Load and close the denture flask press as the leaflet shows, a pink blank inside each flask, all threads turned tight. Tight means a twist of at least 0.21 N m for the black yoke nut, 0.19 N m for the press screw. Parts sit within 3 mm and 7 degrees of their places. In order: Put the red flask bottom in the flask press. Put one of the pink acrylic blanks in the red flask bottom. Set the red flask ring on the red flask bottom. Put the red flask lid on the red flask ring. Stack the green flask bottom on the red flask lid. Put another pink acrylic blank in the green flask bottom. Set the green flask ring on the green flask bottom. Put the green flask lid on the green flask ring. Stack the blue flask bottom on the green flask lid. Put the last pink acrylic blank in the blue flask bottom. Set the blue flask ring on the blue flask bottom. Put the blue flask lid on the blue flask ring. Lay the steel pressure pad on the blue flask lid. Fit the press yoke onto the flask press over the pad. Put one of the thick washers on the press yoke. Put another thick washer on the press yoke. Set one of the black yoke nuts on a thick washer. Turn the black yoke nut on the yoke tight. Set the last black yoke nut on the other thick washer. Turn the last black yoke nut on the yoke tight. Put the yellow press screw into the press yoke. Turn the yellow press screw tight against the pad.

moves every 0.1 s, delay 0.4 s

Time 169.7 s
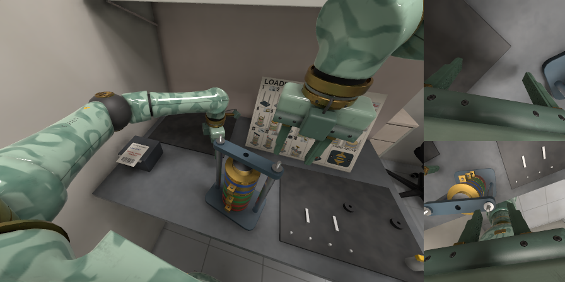C544 R539561302500600500591500458046e602512262 L500621362499600500519500402110e435556332

R547530501500491500500
R545532501500491500500
R544534501500491499500
R543536501500490499500
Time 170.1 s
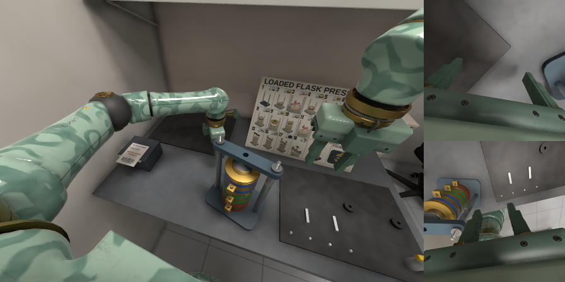C544 R560571303500600500596501471046e614518251 L500621362499600500518500402110e435556332

R540538501500490500500
R540540501501491500500
R539540501501491500500
R539539501500491499500
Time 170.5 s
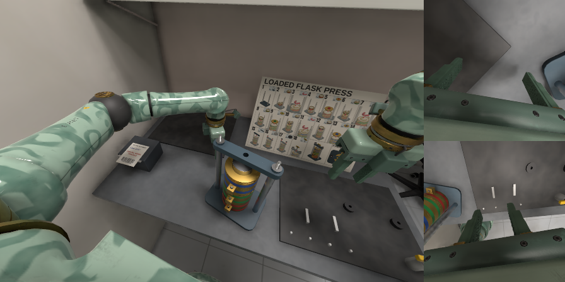C544 R579586304500600500599500484046e621526243 L500621362499600500518500402110e435556332

R537538501500491499500
R533536501501492500500
R522531501501495500500
R510525500
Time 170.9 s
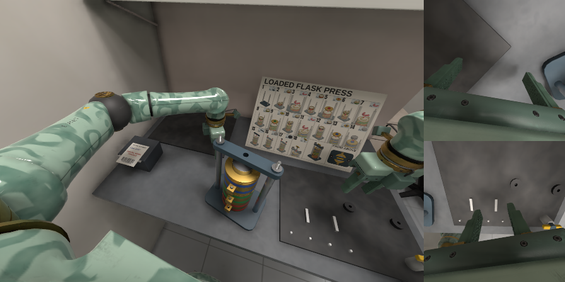C544 R597603304499600500600501498046e624534238 L500621362499600500519500402110e435556332

R502515500
hold
hold
hold
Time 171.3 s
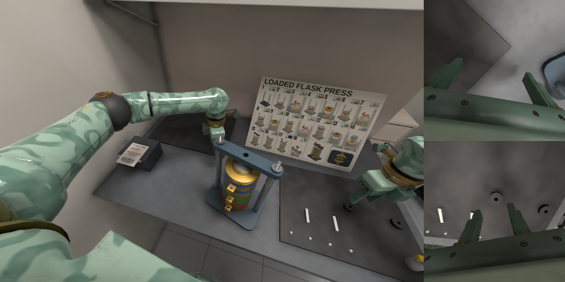C544 R609618305499600500600501508046e624541237 L500621362499600500519500402110e435556332

hold
hold
R499499501
R499499501500499500500
hold
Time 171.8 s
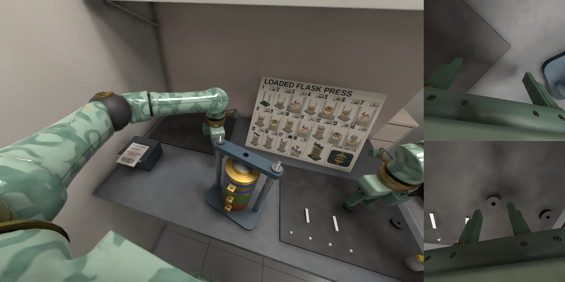C544 R609621305500600500600500508046e624542237 L500621362499600500519500402110e435556332

R500499499500500500500
hold
R500501499
R499508499500501500500
R498516499500502500500
R499520499500502500500
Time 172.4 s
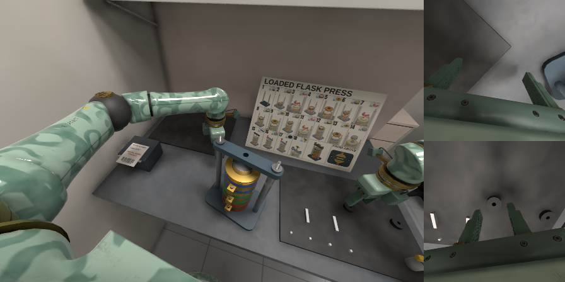C544 R609620305500600500600500508046e624542237 L500621362499600500518500402110e435556332

R500518499
R500513499
R500509499e499501502
R500505500
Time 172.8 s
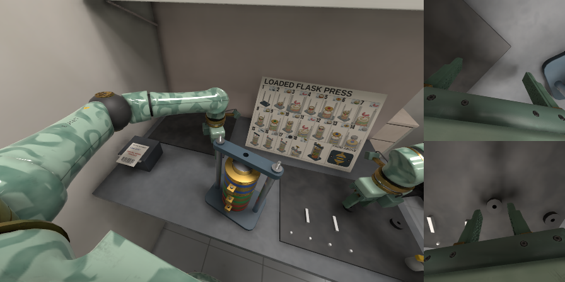C544 R608626305500600500600500506046e624545238 L500621362499600500518500402110e435556332

hold
hold
R500499499500500500460
R500499499500500500460
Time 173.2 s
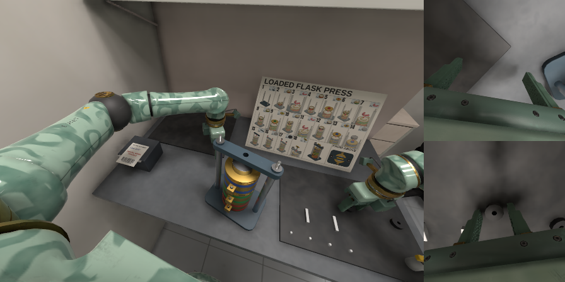C544 R609631305500600500600500506046e623546239 L500621362499600500518500402110e435556332

R500499500500500500460
R499499500500500500490
R499499500500500500490
R500500500500500500490
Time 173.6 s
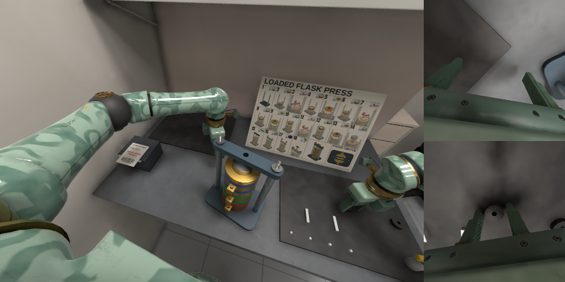C544 R609631304500600500600500506031e623546239 L500621362499600500519500402110e435556332

hold
hold
hold
hold
hold
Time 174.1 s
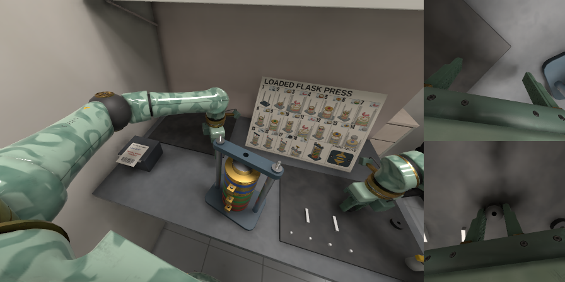C544 R609631305500600500600500506031e623546239 L500621362499600500518500402110e435556332

hold
R500500499
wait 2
R500486499
R497472499500499500500
R488465501500495500500
R477465503500490500500
R467465505500486500500
R461466506499484500500
R459467506499483500500
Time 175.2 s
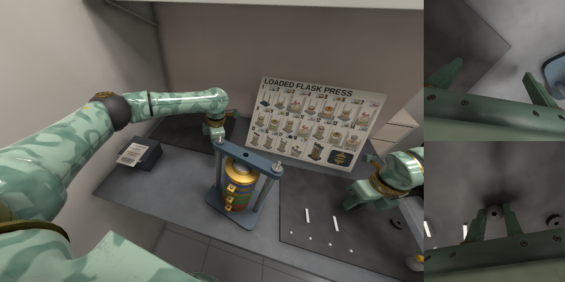C544 R608623305500600500600500507031e624541238 L500621362499600500518500402110e435556332

R459468506500482500500
R458467506500482500500
R458467506500482501500
R458467506500482501500
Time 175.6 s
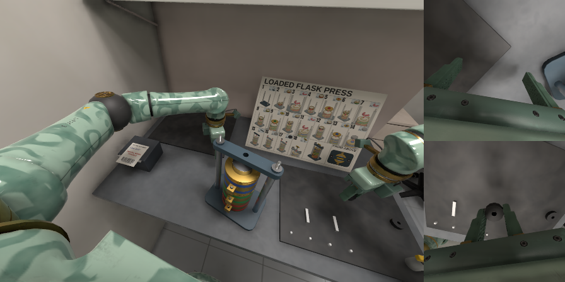C544 R593609307500600500596500528031e622534243 L500621362499600500518500402110e435556332

R458468506500483500500
R458468507500483500500
R458469507499482500500
R457470507500482500500
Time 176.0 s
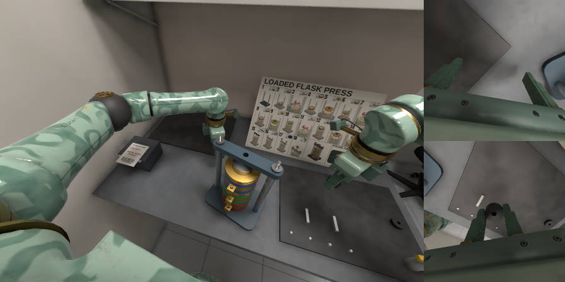C544 R576595310500600500585500553031e616526251 L500621362499600500519500402110e435556332

R456471507500482500500
R455472507500482501500
R455473508500483501500
R455474508500483500500
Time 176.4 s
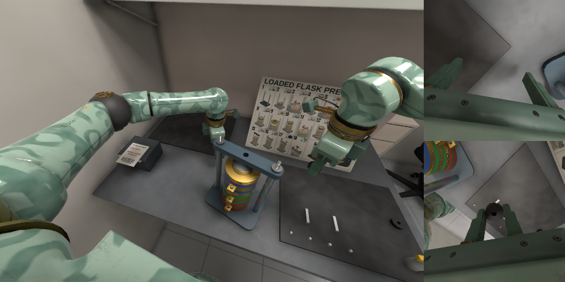C544 R557581312500600500568500573031e606517261 L500621362499600500519500402110e435556332

R454474508500482500500
R453475508501482500500
R453476509501483500500
R453477509500483500500
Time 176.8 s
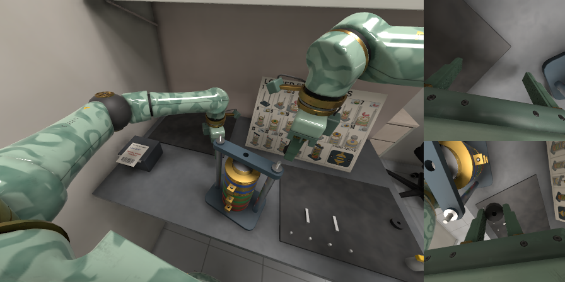C544 R538570316500600500547500588031e591510269 L500621362499600500519500402110e435556332

R454477508500483500500
R459480507501485501500
R468485506501488501500
R481496503500492500500
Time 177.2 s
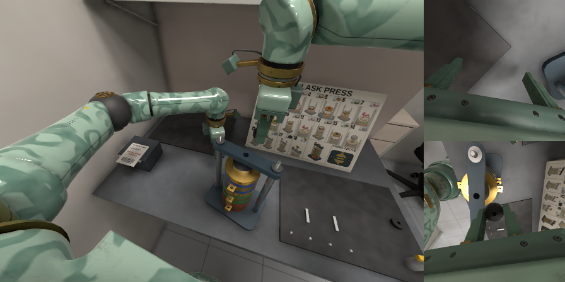C544 R518559319500600500522500598031e573504275 L500621362499600500519500402110e435556332

R491505501500496500500
R497506500
hold
hold
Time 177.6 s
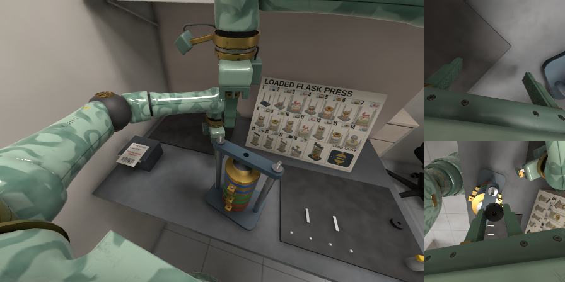C544 R502552322500600500502500600031e559502277 L500621362499600500519500402110e435556332

hold
R500509499
R500517499
R500519499
